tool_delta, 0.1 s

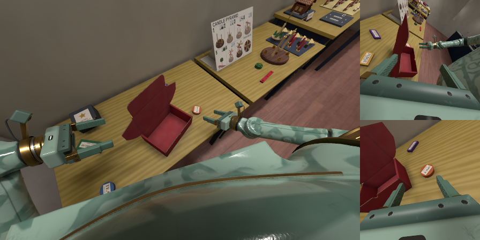R 165 545 338, -65 47 60, 75 26 61, 82. L -227 329 145, 80 34 49, 59 -32 -74, 110. Base. Camera 1417, 0 87 49, 100 0 0

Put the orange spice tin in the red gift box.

R511506514509492485493 L500500500 B500500500
